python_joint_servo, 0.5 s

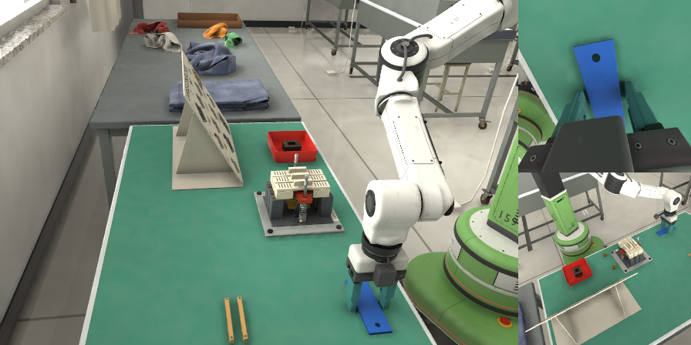R joints 8 70 -110 67 77 -64 -3, 893 212 13, 1 0 -100, 93 -36 1, 55. Torso joints 524. Base. Camera 1410 636 639, -46 -74 -49, -86 50 4
arm.servo_j([0.137, 1.220, -1.918, 1.165, 1.351, -1.124, -0.056])
arm.gripper.move(0.055)
torso.move(0.524)
base.move(0.000, 0.000, 0.000)

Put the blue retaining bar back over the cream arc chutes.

arm.servo_j([0.135, 1.219, -1.917, 1.164, 1.350, -1.125, -0.055])
arm.gripper.move(0.033)
